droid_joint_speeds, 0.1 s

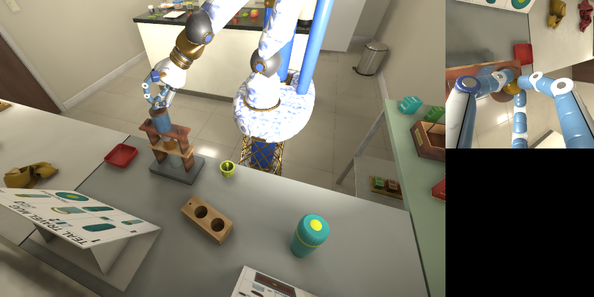R joints -80 19 -115 133 -8 16 96, 398 -267 338, 34 -59 -73, -56 -75 34, 14, tips 0 -18 147, 5 3 141, -18 11 147. Torso joints 586. Base. Camera 799 148 679, -62 -29 -73, -37 93 -5

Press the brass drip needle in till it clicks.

[0.07, 0.00, 0.07, 0.04, -0.01, -0.06, 0.02, 1.00, 0.000, 0.000, 0.000, 0.000, 0.000, 0.000, 0.000, 0.000, 0.000, 0.000, 0.000, 0.000, 0.00]
